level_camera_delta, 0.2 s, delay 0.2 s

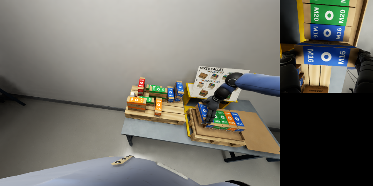R 549 752 424, 0 100 0, -14 0 -99, 152, tips 0 -99 172, 15 99 173, -15 98 173. Base. Camera 995, 0 76 64, 100 1 0

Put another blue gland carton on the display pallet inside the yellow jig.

R501557499500500500500t500515506i500487506m500489505 B500500500
